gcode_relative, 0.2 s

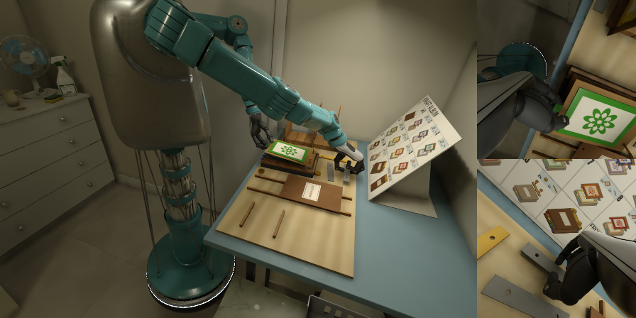R 610 -286 18, 0 0 -100, 73 -68 0, 9, tips 18 30 107, 18 63 108, 6 45 63. L 383 -69 82, 31 -82 -48, 27 -40 87, 16, tips 15 -32 125, 21 -62 126, 4 -63 126. Base. Camera -18 -857 540, 27 81 -52, 95 -32 -1

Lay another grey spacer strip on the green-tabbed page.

T1 G91 G1 X0.2 Y-0.2 Z9.6 A0.0 B0.0 C0.0 S0.0
T2 G91 G1 X-13.0 Y11.3 Z5.3 A0.1 B0.0 C0.2 S15.6
